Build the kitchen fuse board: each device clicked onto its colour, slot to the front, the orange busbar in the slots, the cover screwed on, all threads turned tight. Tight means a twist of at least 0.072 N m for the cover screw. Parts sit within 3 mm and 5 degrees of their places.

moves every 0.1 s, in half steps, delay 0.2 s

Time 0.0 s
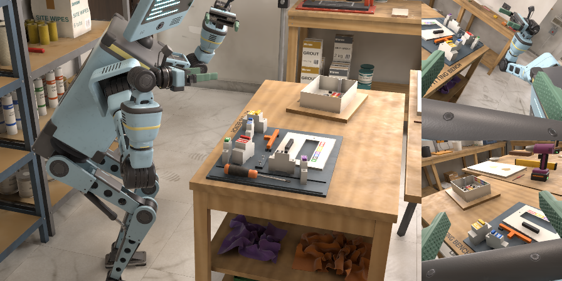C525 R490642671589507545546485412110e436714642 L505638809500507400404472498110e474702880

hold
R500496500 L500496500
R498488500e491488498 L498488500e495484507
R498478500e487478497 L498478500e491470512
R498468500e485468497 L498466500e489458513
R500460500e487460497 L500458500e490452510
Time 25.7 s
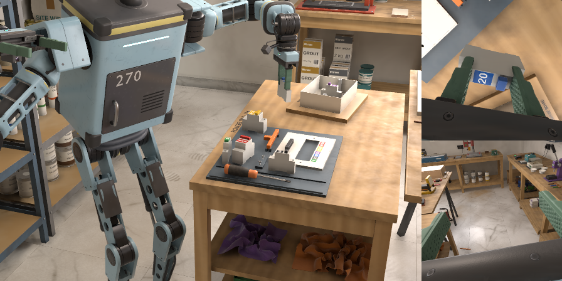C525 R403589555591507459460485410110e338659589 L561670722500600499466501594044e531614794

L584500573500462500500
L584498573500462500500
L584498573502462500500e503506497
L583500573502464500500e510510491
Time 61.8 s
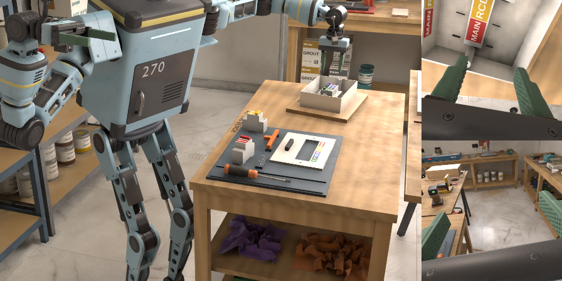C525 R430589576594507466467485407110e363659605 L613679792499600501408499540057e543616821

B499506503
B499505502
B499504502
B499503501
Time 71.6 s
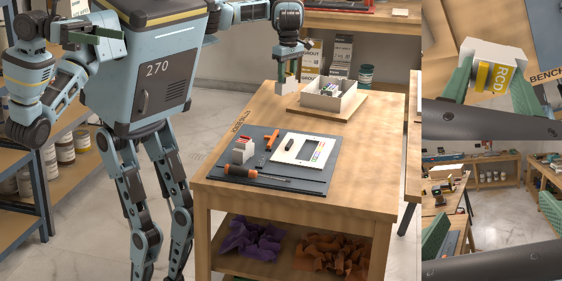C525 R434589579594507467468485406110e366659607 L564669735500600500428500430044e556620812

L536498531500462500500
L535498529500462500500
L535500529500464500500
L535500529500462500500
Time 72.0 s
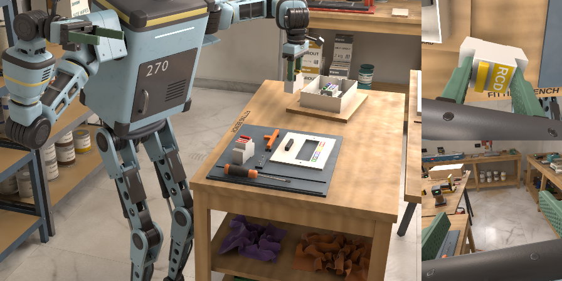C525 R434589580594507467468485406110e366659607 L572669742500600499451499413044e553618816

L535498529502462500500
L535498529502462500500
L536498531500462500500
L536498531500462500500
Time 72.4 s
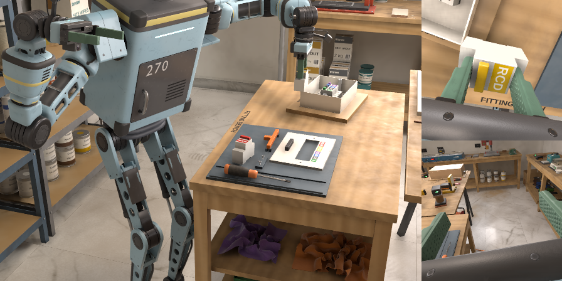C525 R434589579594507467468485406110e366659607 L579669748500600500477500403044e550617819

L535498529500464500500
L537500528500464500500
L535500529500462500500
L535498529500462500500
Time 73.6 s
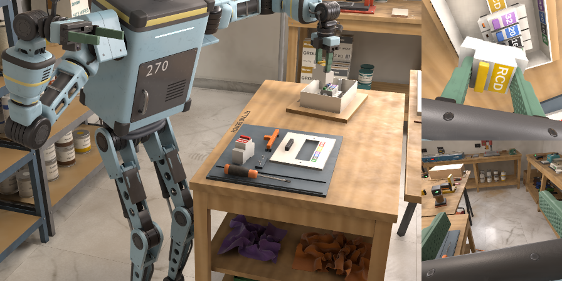C525 R434589579594507467468485406110e366659607 L602669767500600500556500417044e548616822

L536500531500462500500
L535500529500464500500
L535506529500464500500
L531514526502466500500
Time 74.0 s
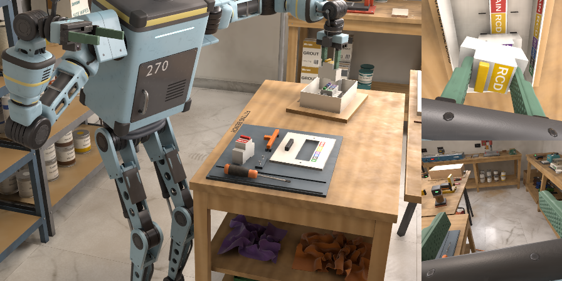C525 R434589579594507467468485406110e366659607 L609669773500600499577500436044e549617820

L521524518502478500500
L508530506
L500522500
hold
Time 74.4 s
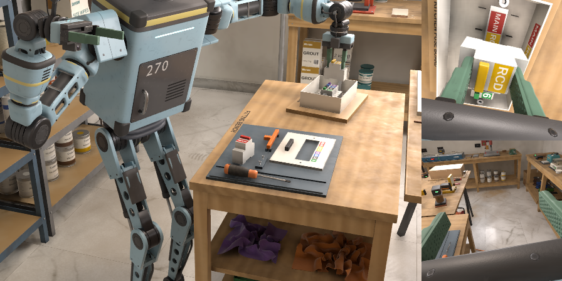C525 R434589579594507467468485406110e366659607 L615674778500600500588500453044e550618819

hold
hold
L500512500
L500528498
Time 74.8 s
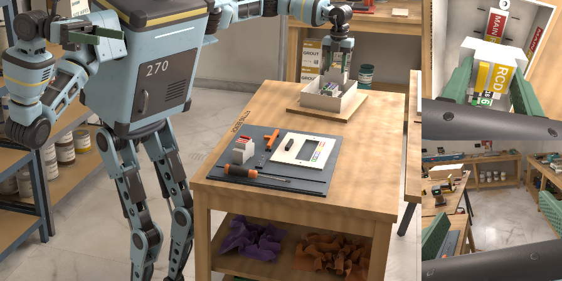C525 R434589579594507467468485406110e366659607 L615676778500600500588500452044e550618819

L500544498
L500550498
L500540498
L500528498
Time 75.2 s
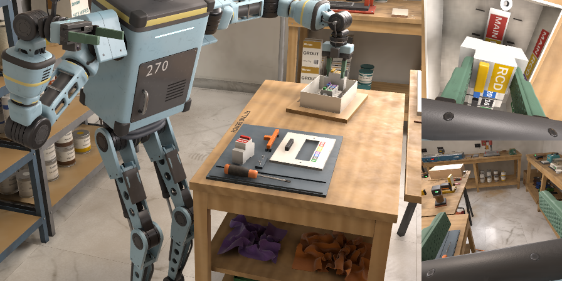C525 R434589579594507467468485406110e366659607 L615684777500600500588500452044e551619819

hold
L500504500
hold
hold
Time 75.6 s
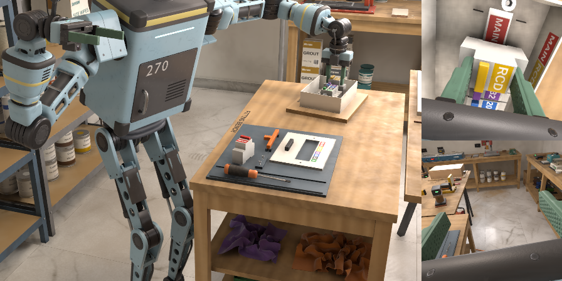C525 R434589579594507467468485406110e366659607 L615688777500600500588500452044e551619818

L495506495
L493514489
L494520491
L497520497
L500522500
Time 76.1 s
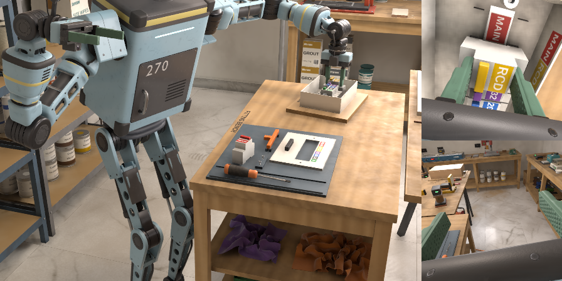C525 R434589579594507467468485406110e366659607 L614690776500600500588500452044e551620818

L500524500
L500532500
L500540500498502502500
L500540500
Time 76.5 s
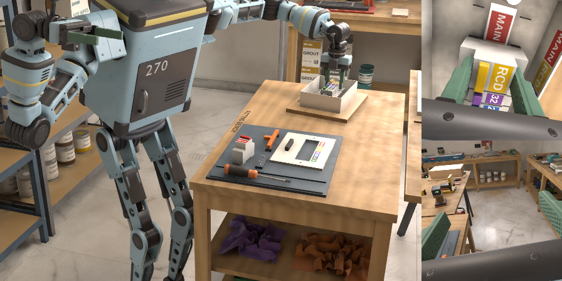C525 R433589579594507467468485406110e366659607 L614692776501600500588499452044e552620817

hold
L498524500
L498512500
L498502500
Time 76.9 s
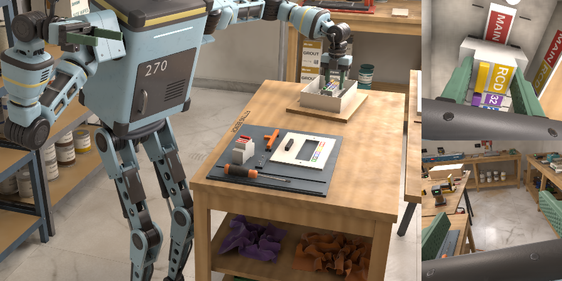C525 R433590579594507467468485406110e366660607 L614692776500600501588500452044e552620817

L498496500
hold
hold
hold
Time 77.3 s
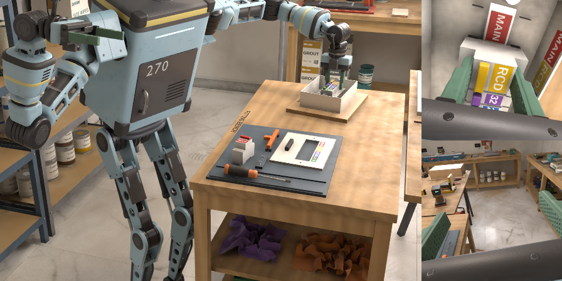C525 R434589579594507467468485406110e366659607 L614692776500600500588500452044e552620818

hold
L498494500
L498492500
hold
hold
L498492500498502500513
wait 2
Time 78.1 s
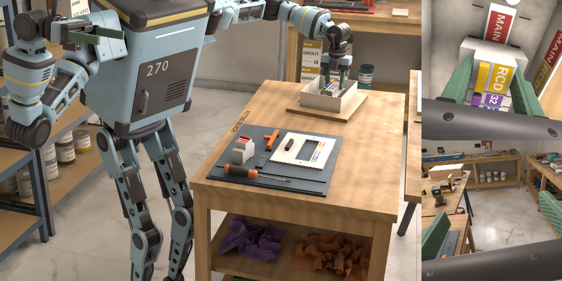C525 R434589579594507467468485406110e366659607 L614692776500600500588500452044e552620818

hold
L502490500
L502468500
L489450488500504500500
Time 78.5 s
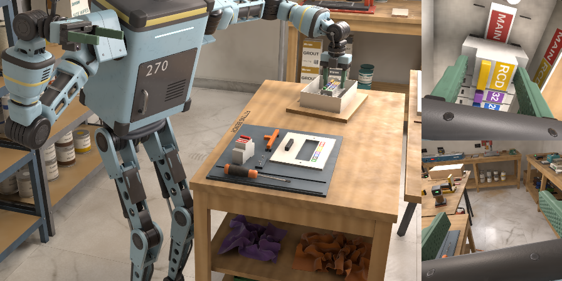C525 R434589579594507467468485406110e366659607 L614691776500600500588500452057e551620818

L470444466500512500500
L454458441500522500500
L441480423500530502500
L433496413500532502500
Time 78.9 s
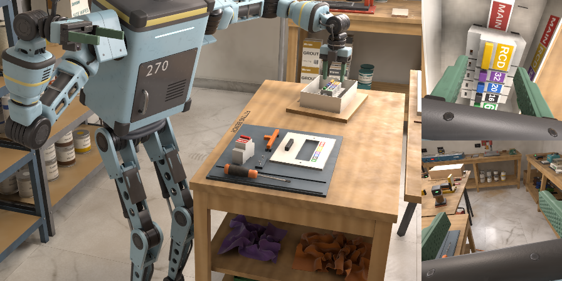C525 R434589580594507467468485406110e366659607 L608680769501600499583499444057e550618819

L430502409500534500500
L428502410500534500500
L430500411500534500500
L430500409500534500500
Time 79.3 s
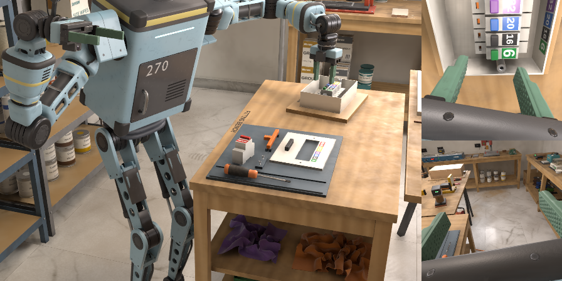C525 R434589579594507467468485406110e366659607 L596679752500600500569500427057e554620815

L430500411500534500500e533520449
L428500410500534502500e536516442
L430498411500532500500
L430500409498532500500
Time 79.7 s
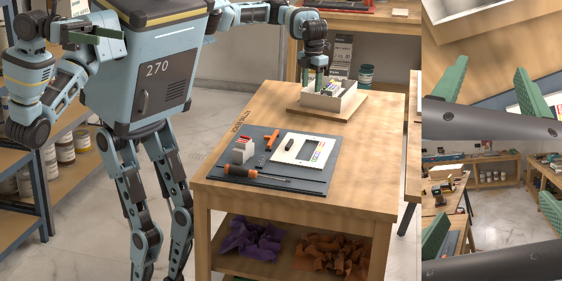C525 R434589579594507467468485406110e366659607 L581679733500600500548500413057e561625805

L430500411498534502500
L430500411500534502500
L430500411500534500500
L430500409500534500500
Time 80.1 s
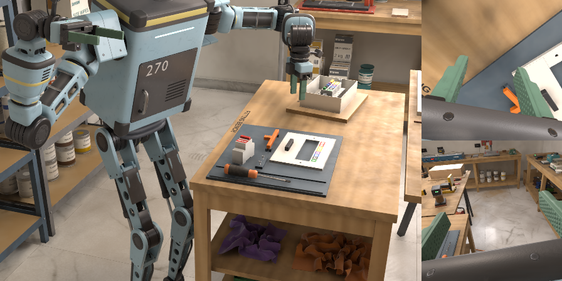C525 R434589580594507467468485406110e366659607 L564679711500600500522500403057e568630787

L430500411500532500500e515514394
L430500411500532500500
L430500411498534500500
L430500411498534500500
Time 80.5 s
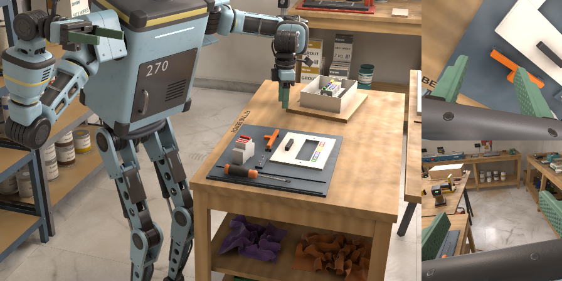C525 R434589579594507467468485406110e366659607 L551679694500600500501500400057e571634764

L430500409500534500500
L430500411500532500500
L430500411500534500500
L431504413498534500500
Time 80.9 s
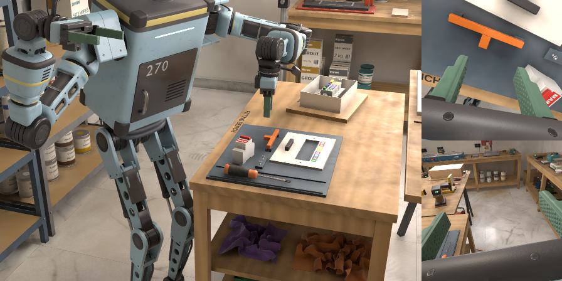C525 R434589579594507467468485406110e366659607 L536679674500600500476500403057e568636740

L436512418498530500500
L451522437498524500500
L471530462498514500500
L488526482500506500500
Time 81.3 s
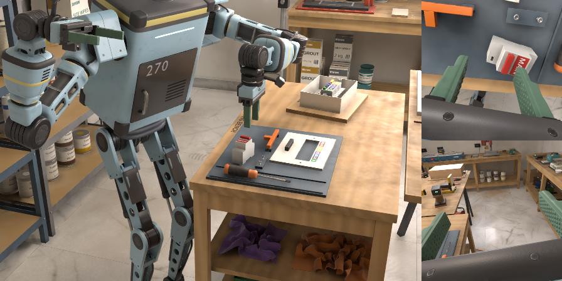C525 R434589579594507467468485406110e366659607 L521682655500600500452500412057e560637721

L497514497
hold
hold
L500500500
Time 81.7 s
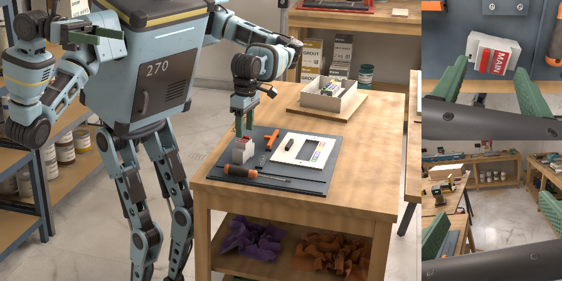C525 R434589579594507467468485406110e366659607 L520685653500600501449500414057e558639719

L500508498
L498520498
L498532500
L498536500498498500500
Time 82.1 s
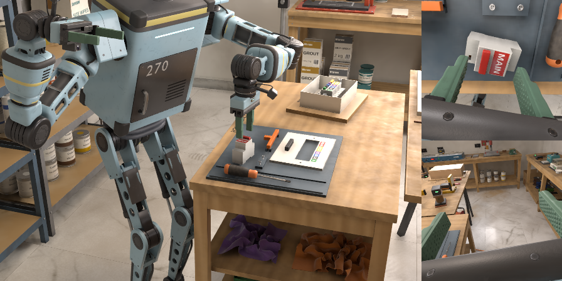C525 R434589579594507467468485406110e366659607 L519688652500600500449500414057e558640719

L500536500
L500532500
L500522500
hold
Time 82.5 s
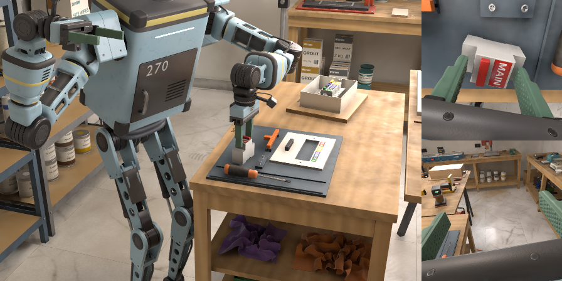C525 R434589579594507467468485406110e366659607 L519695653500600500450499413057e557644720

hold
L500500500500502500460
L500500500500502500460
L500500500500500500460
L500500500500500500460
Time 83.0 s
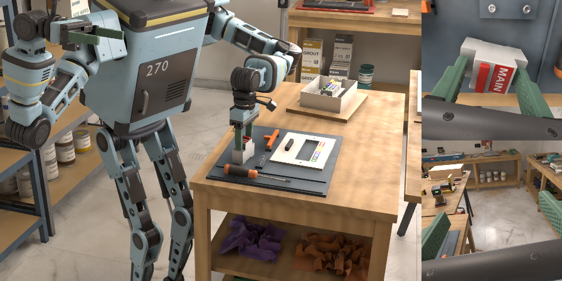C525 R434589579594507467468485406110e366659607 L519696652500600499450499414050e557644720

L500500500500500500490
L500500500500500500490
L500500500500500500490
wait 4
L500478500
L500452500e506470492
L500422500
